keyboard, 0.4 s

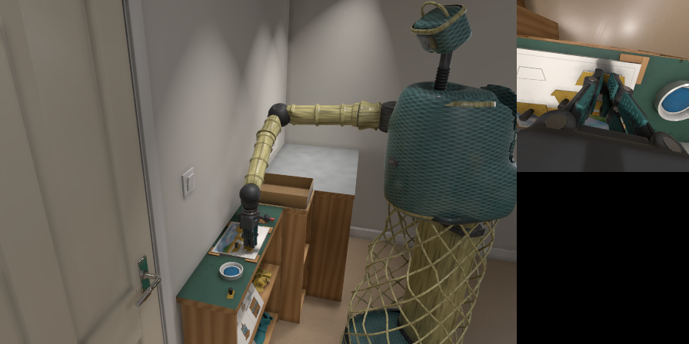R -27 893 1351, 1 100 1, -43 1 -90, 11. Camera 944, 0 38 92, 100 -1 0

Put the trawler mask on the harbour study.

> f4 x11
